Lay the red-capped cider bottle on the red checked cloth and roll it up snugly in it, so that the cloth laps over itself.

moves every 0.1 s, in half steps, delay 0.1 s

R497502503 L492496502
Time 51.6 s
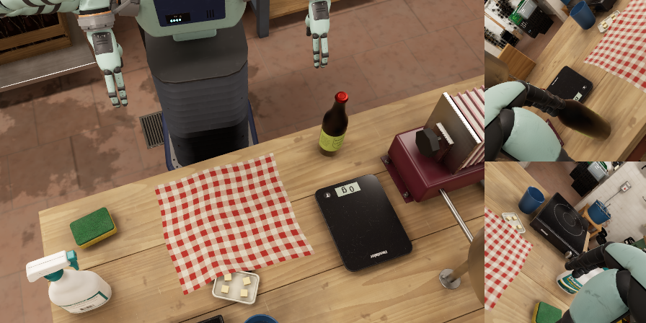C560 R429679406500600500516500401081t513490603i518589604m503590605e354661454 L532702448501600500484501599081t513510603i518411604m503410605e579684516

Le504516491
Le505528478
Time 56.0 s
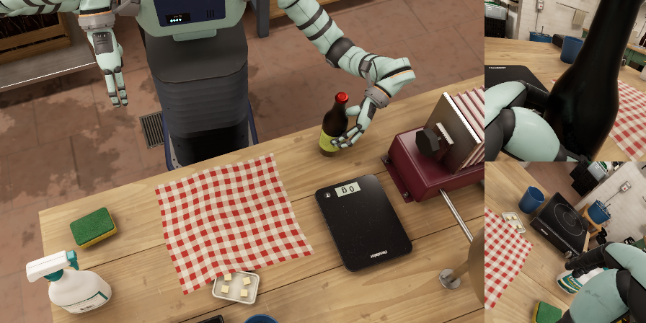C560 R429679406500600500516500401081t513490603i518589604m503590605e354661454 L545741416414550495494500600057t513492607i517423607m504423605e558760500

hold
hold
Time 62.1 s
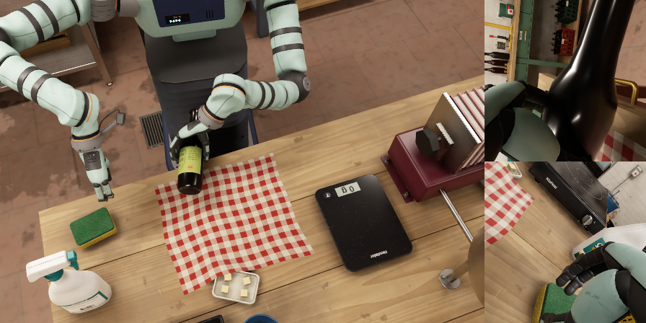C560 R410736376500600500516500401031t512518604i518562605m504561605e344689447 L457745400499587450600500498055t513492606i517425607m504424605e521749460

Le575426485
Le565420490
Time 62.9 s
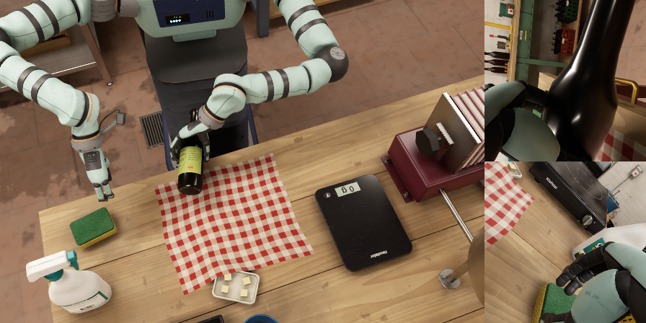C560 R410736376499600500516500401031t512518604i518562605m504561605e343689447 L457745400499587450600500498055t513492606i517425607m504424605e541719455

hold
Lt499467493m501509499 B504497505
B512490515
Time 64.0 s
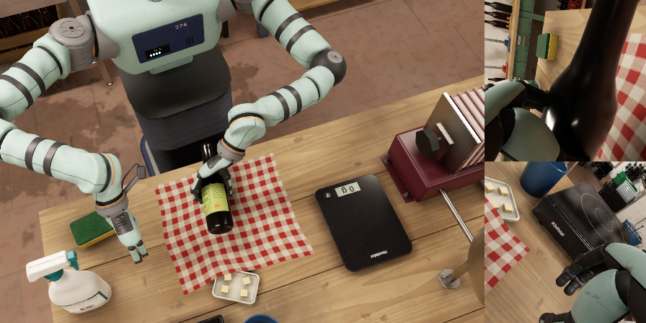C560 R435737338500600501540501408031t512518604i518562605m504561605e357690389 L475746372512587452597500523055t512492606i518425607m504424605e543720449

B525481530
B513489517
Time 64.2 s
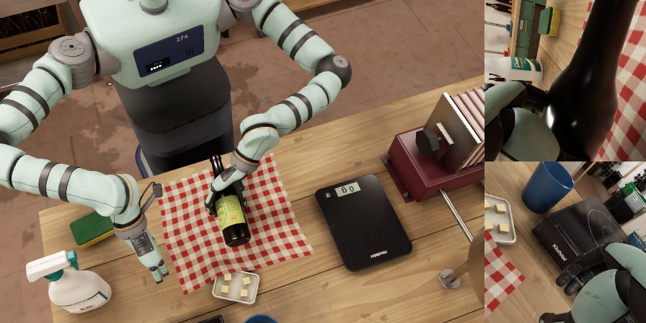C560 R444737329499600501546501411031t512518604i518562605m504561605e362690375 L482746366515587453596500529055t512492606i518425607m504424605e544720447

hold
hold
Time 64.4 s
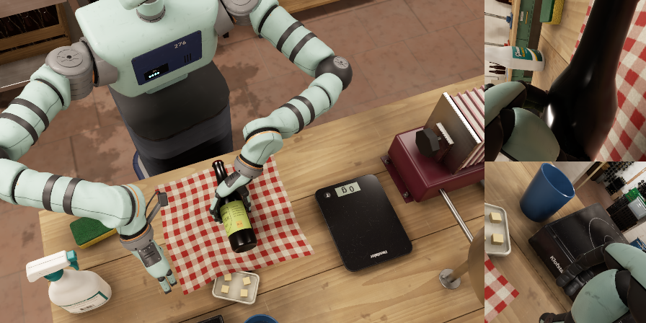C560 R447737325500600501549501413031t512518604i518562605m504561605e364689368 L484746363516587453595499532055t512492606i518425607m504424605e545720446

Lt503467493m499509499
hold
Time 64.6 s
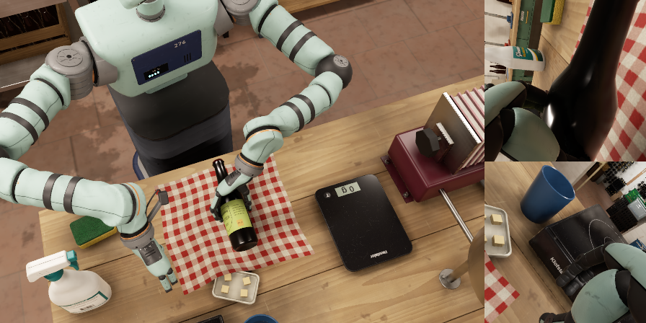C560 R448736326500600500549500413031t512518604i518562605m504561605e364689369 L484745365516587453595500532055t512492606i518425607m504424605e545720446

hold
hold
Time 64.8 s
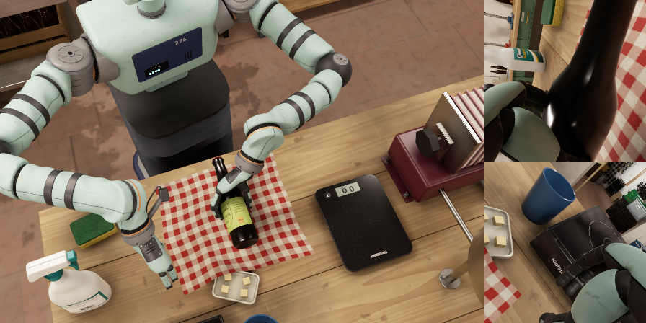C560 R448736327500600500549500413031t512518604i518562605m504561605e364690369 L484745365516587453595500532055t513492606i518425607m504424605e544720446

L499492504
hold
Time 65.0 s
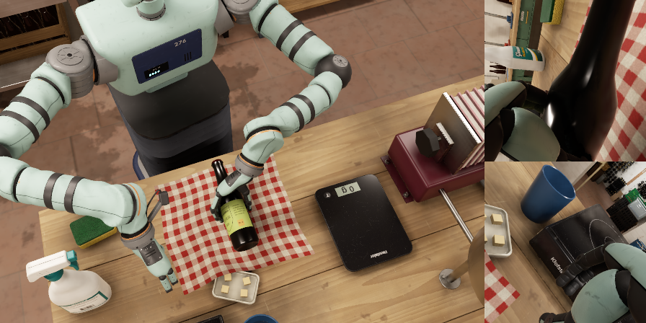C560 R448737326500600500549500413031t512518604i518562605m504561605e364690368 L484746364516587453595500532055t513492606i517425607m504424605e544720446

hold
hold
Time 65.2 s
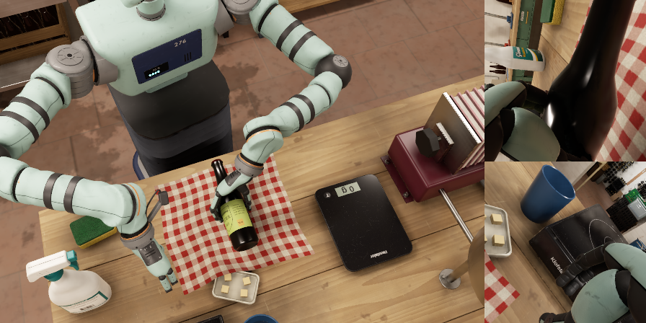C560 R448737326500600500549500413031t512518604i518562605m504561605e364690369 L484746364516587453595500532055t514492606i517425607m504424605e544720446

L499518502
L499540502
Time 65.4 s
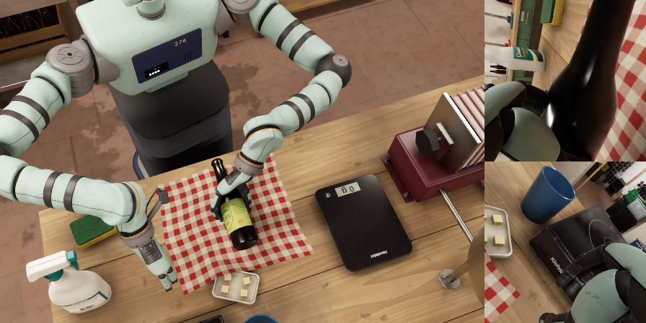C560 R448736326500600500549500413031t512518604i518562605m504561605e364690369 L484745364516587453595500532055t514492606i517425607m504424605e544720446

L499540504498498500500
L499530504
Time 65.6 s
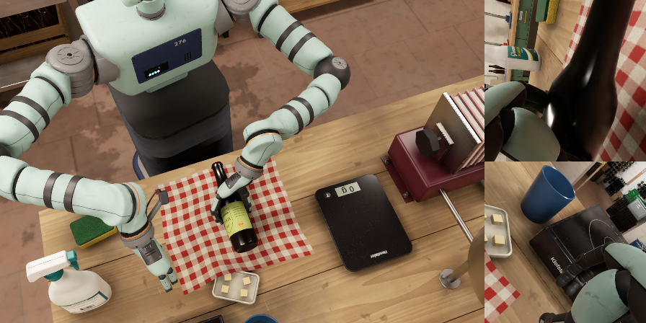C560 R448737326500600500549500413031t512518604i518562605m504561605e364690369 L484751364516587453595500532055t514492606i517425607m504424605e544723446

L497520505
L499514504
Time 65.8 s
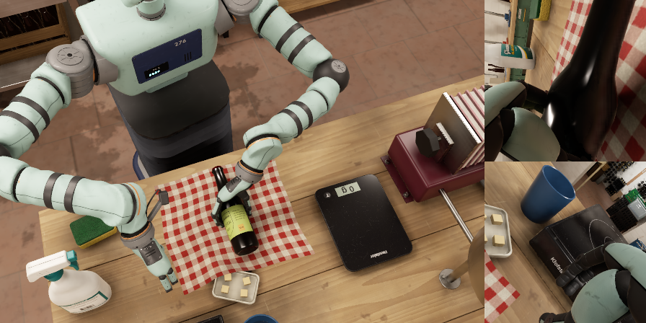C560 R448737326500600500549500413031t512518604i518562605m504561605e364690369 L484755364517586453594500533055t514492606i517425607m504424605e544726447

L499506504
hold
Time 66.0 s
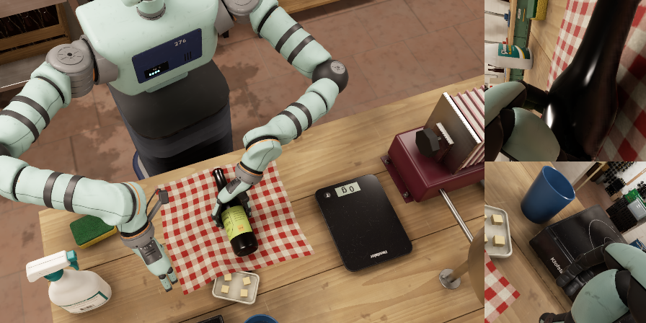C560 R448736326500600500549500413031t512518604i518562605m504561605e364690369 L484756364517586452594500533055t512492606i517425606m503424605e543727447

hold
hold
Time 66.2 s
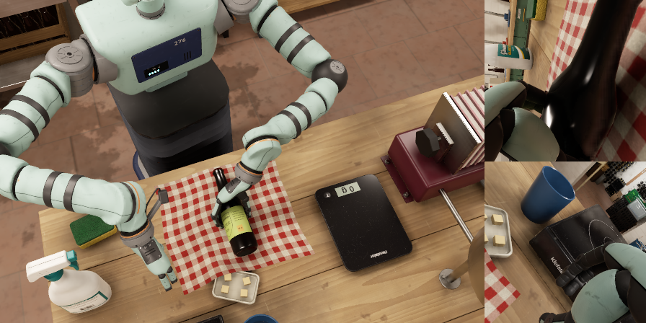C560 R447736326500600500549500413031t512518604i518562605m504561605e364690368 L483756364517586452594500533055t511492606i517425606m503424605e543727447

L502506501t503475497i500516500m501507500
Lt501491500i500505500m500502500
Lt500501500i500499500m500499500
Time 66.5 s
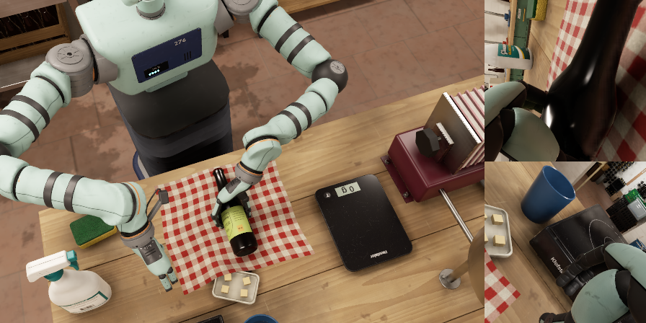C560 R448737326500600500549500413031t512518604i518562605m504561605e364690368 L483756364517586452594500533056t511492606i517425606m503424605e543728447

L500506502502500500500t500501500i500499500m500499500
L500502502t500501500i500498501m500498500
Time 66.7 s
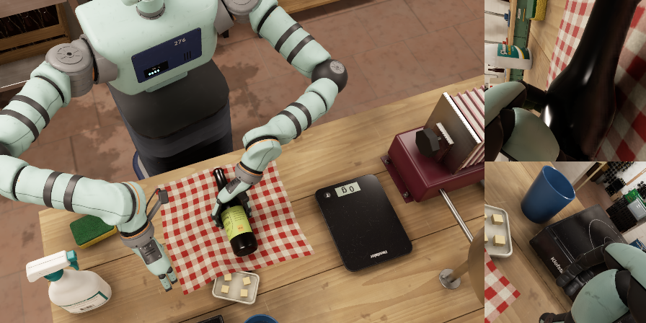C560 R447737326500600500549500413031t512518604i518562605m504561605e364690368 L483757364517586452594500533058t511493606i517424606m503423605e543728447

Lt500501501i500498501m500498500
Lt501506500i500495499m500494500
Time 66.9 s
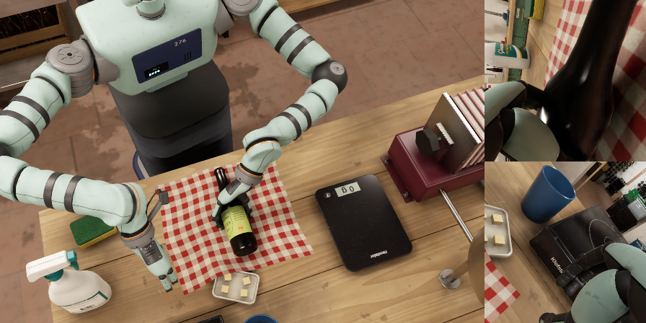C560 R448737326500600500549500413031t512518604i518562605m504561605e364690368 L484758364517587453594500533061t511495605i517422607m503422605e543728447

L500496502t501509499i501494498m500493500
L500494502t502509498i501494498
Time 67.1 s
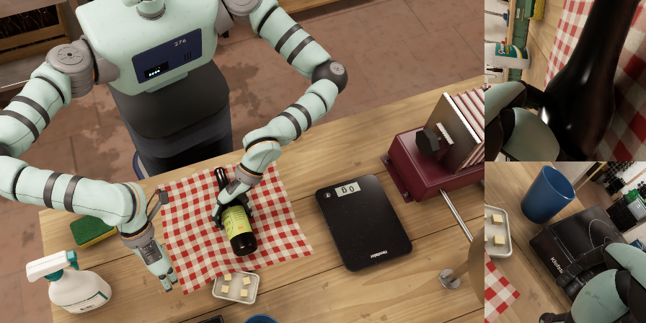C560 R448737326500600500549500413031t512518604i518562605m504561605e364690369 L483757364517587453594500533067t511498606i517417606m503420605e543728447

R503500503 L501480506t502508498i501493498
R505502505 L499460511t501500499i501494498m501504500
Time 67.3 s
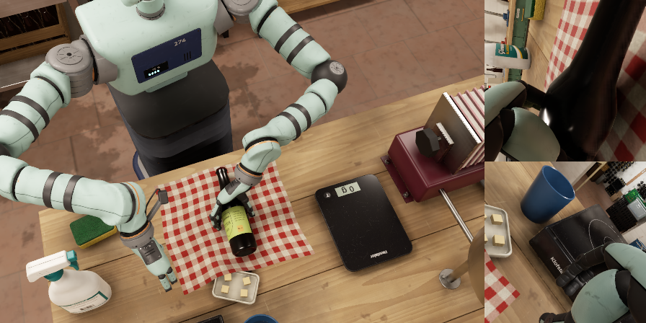C560 R447736326500600500549500413031t512518604i518562605m504561605e364690368 L483757364517587453594500533075t512504605i517417606m503416605e543728447

R505502505 L493438512500496502500t501491500i500497499m501510500
R505502505 L488428509503492503500t500486501m500512500
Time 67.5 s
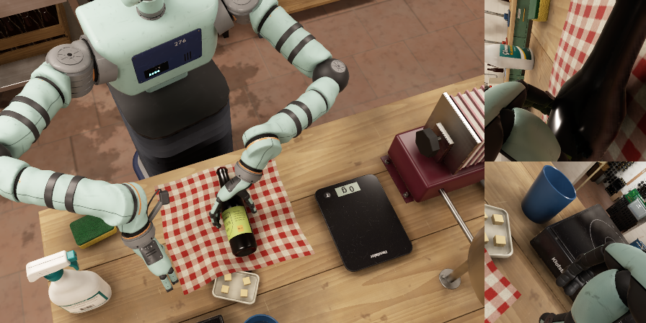C560 R448737326500600500549500413031t512518604i518562605m504561605e365690368 L483753365517587453594500533081t513507604i518412605m503416605e544725447

R505502505 L478434495506482507500t500486500i500501500m500512500
R507504504 L469446483507472511500t500487500m500512500
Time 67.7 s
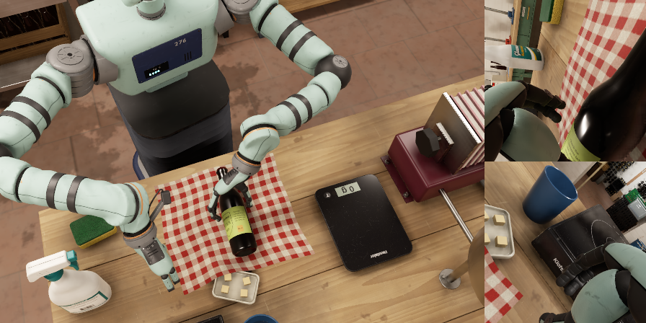C560 R449738327500600500549500413031t512518604i518562605m504561605e365690368 L482745366517587454593501536069t513499604i518411604m504423605e544720446

R507506504 L461466491509468512500t500488500m500511500
R507506504 L454484507509466512500t500491500i500511502m500503500
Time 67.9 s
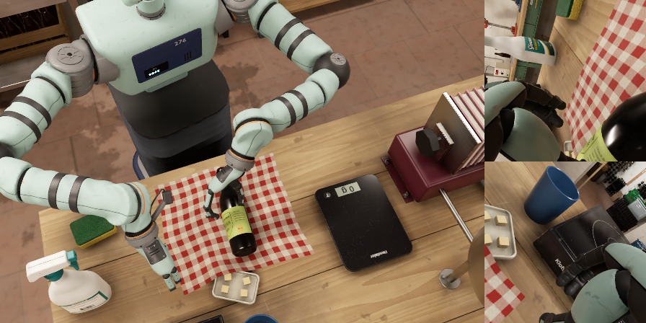C560 R449738327500600500549500413031t512518604i518562605m504561605e366691368 L479740364518589459589503546057t513491604i518413605m504430605e542715442

R506508507 L449494519508466515500t500498500i500505501m500501500
R506508507 L447502528508468515500t500499500i500509500m500503500
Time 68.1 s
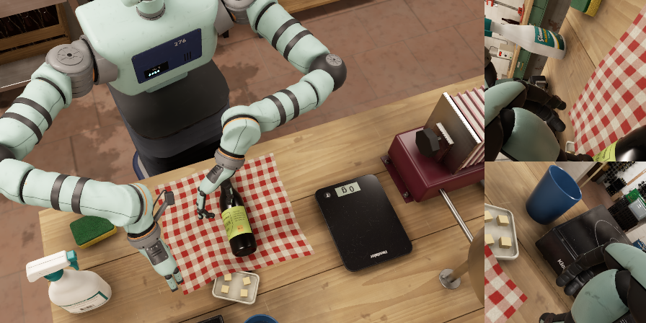C560 R450740327500600500549500413031t512518604i518562605m504561605e367691368 L474738364519592465582505557047t513484605i518415605m504436605e539713439

R507510504 L446504530509468512500i500510499
R507510504 L447504528509466512500t500499500i500510500m500503500
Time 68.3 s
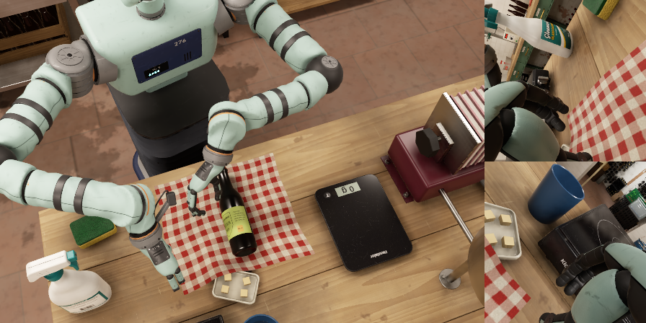C560 R451741327500600500549500413031t512518604i518562605m504561605e367692367 L468739367518594470574507567044t513484605i518420606m504436605e536712437

R505510505 L447504528510466514500i500511500
R505508505 L446502530510466514500t500496499i500504500m500502499
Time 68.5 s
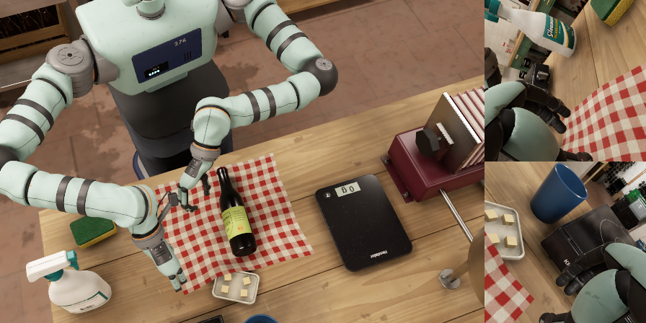C560 R452743327500600500549500413031t512518604i518562605m504561605e368692367 L462740370518595475564508577038t513484605i518428605m504438605e533710434

R505508505 L448504530510466514500t501481495i500511499m500507498
R503508503 L448504530510468514500t500501500i500503500m500499500
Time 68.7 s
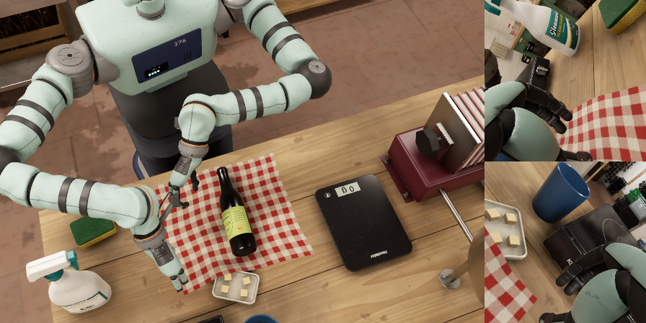C560 R452744328500600500549500413031t512518604i518562605m504561605e368693367 L455740373515597481553508585035t513483604i518433605m504439605e528709431

R503508503500498500500 L448504530510468514500t500503501i500502500m500498501
R501508504 L448504530510466514500t499510502i500501500m500496501
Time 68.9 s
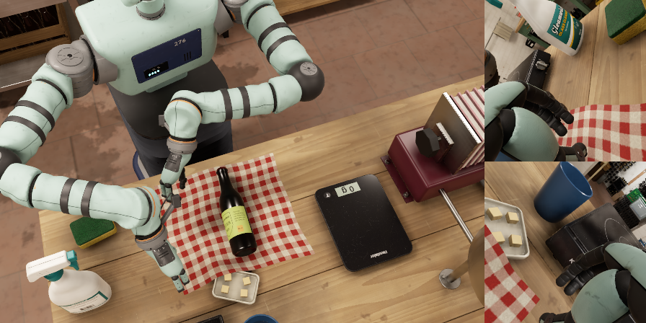C560 R452745328500600500549500413031t512518604i518562605m504561605e368694366 L449741376512598487541507591021t513473602i518437605m504442604e524707428

R501506504 L451508527509466512500
R500504502 L458512523509468512500
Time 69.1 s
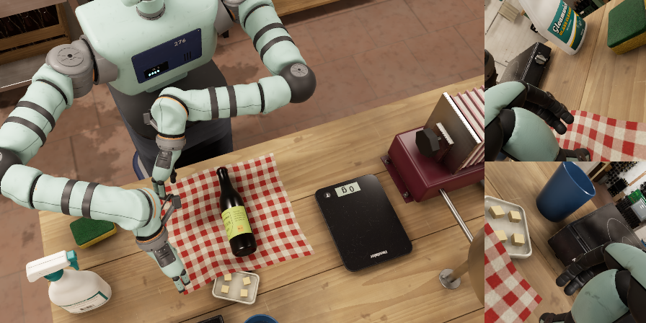C560 R453747328500600500549500413031t512518604i518562605m504561605e368694366 L443742379508599492529506596030t513481604i518437605m504439605e518705426

R500504502 L475522517509470512500t500501500
R501504504 L490530509507474511500
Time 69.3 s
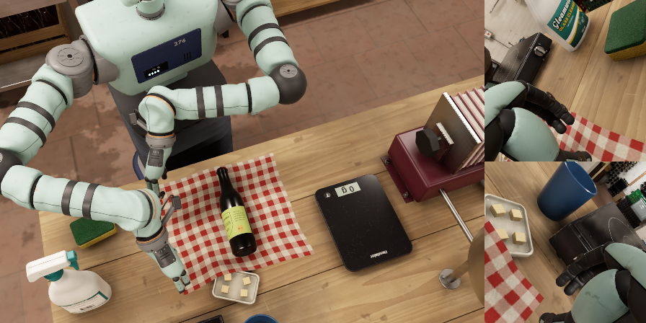C560 R452747328500600500549500413031t512518604i518562605m504561605e369695366 L438744382505600496516503599032t512483604i518438605m504438605e513703424

L497518505504486507500
L501504504
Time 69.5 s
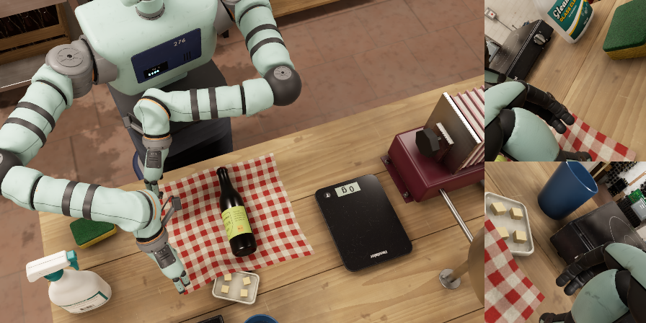C560 R452748328500600500549500413031t512518604i518562605m504561605e369695366 L437748382501600499506501600032t512483604i518438605m504438605e511704423

L501498504500500500500
L500496502
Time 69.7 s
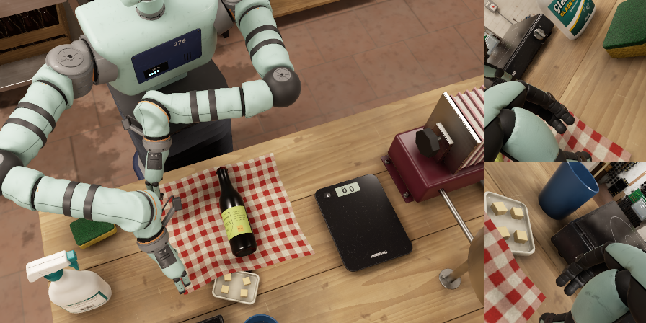C560 R453748328500600500549500413031t512518604i518562605m504561605e369695366 L437749383500600500504500600032t512483604i518438605m504438605e511705423

L500496502
R500498502
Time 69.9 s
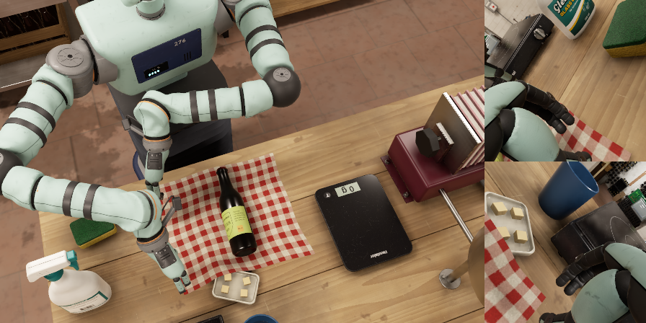C560 R453748328500600500549500413031t512518604i518562605m504561605e369695366 L437748383500600500504500600032t512483604i518438605m504438605e511705423

R502496501 L503496503
R505496503 L505496503
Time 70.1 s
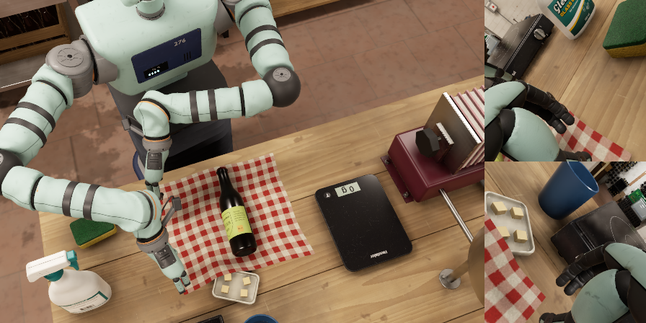C560 R452748328500600500549500413031t512518604i518562605m504561605e369695366 L437748383500600500504500600032t512483604i518438605m504438605e511705423

R505496503
hold
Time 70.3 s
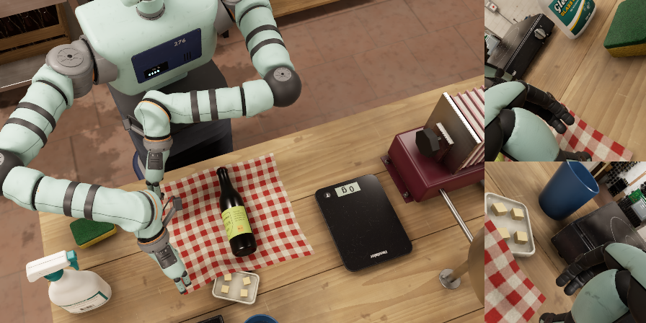C560 R453748328500600500549500413031t512518604i518562605m504561605e369695366 L437748383500600500504500600032t512483604i518438605m504438605e511705423

hold
R501522504 L500524502
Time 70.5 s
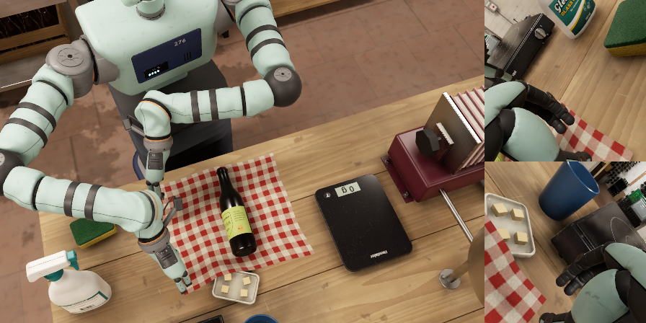C560 R453748328500600500549500413031t512518604i518562605m504561605e369695366 L437748383500600500504500600032t512483604i518438605m504438605e511705423

R501548506500502498500 L500548502
R501550504 L502548501
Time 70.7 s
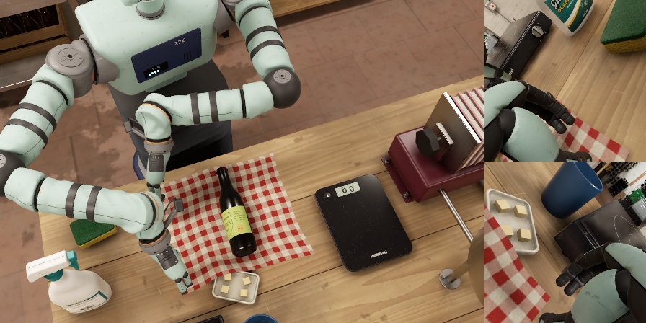C560 R453752328500600500549500413031t512518604i518562605m504561605e369696366 L437752383500600500504500600032t512483604i518438605m504438605e511707423

R502540501 L500540502500502500500e501540504
R501528504 L499530504
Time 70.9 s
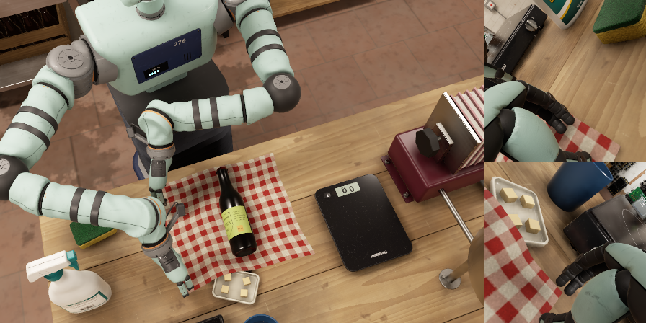C560 R453758328501600500549500413031t512518604i518562605m504561605e370699365 L437758382500600500505500600032t512483604i518438605m504438605e511711424

R501518504498500500500 L501520504
R501508504 L501510504
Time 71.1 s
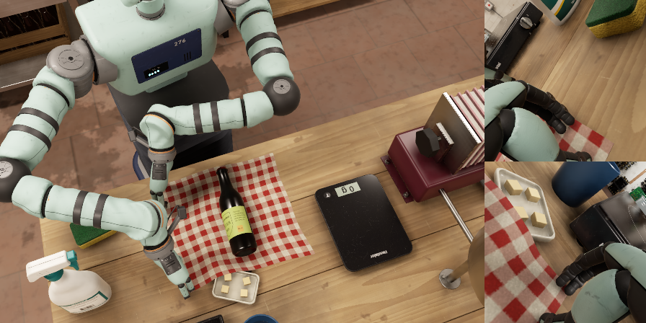C560 R453761328501600500549500413031t512518604i518562605m503561605e370701365 L437760382500600500505500600032t512483604i517438605m504439605e511714424

Rt501499501
hold
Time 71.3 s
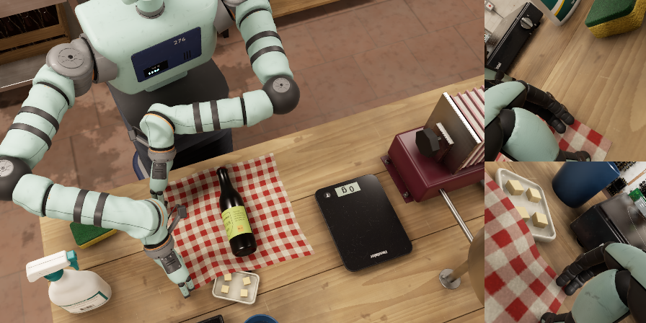C560 R453761328501600499549499413030t512519604i518562605m503561605e370702365 L437760383500600500505500600032t512482604i517438605m504438605e511714424

hold
R499504502t501503500i500496500m500496500 L502506500t501496501i500504501m500504501
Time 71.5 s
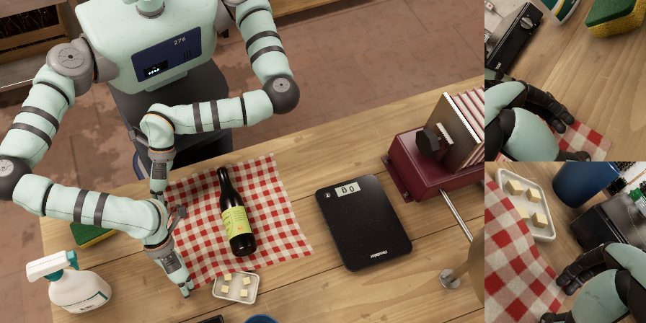C560 R454761328500600499549499413030t512518604i518562605m503561605e370702365 L437760383500600500505500600032t512482604i517438605m504438605e511715424

R497502505t501504500 L501502498
R498502507m500496500 L500502494i500504500m500505500
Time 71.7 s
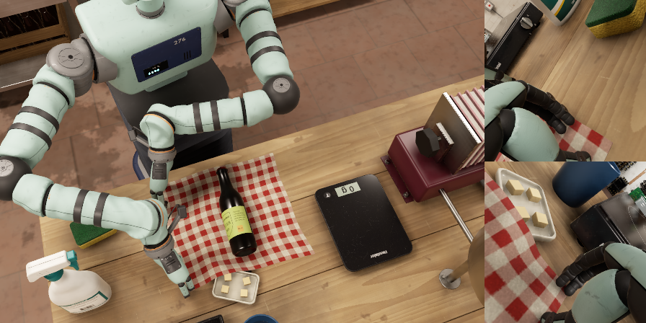C560 R453761328500600500549500413028t512520604i518560605m504560605e370702365 L437760382500600500505500600030t512482605i517439605m504439605e511715424

R496502507t501503500i500496500m500496500 L500504494t500494500i500506500m500506500
R496502507t501503500m500496500 L501504496t500493500i500506500m500505500
